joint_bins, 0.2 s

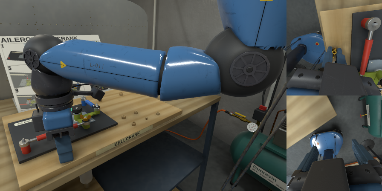R joints -3 -1 114 0 -113 4, 417 -195 132, 0 0 -100, 0 -100 0, 94. L joints 55 -8 103 0 -95 39, 255 465 32, 0 0 -100, 100 7 0, 13. Torso joints 815. Camera -108 415 308, 87 -33 -37, -35 -94 2

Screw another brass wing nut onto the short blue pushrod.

128 128 128 128 128 128 255 128 128 138 128 118 130 1 128
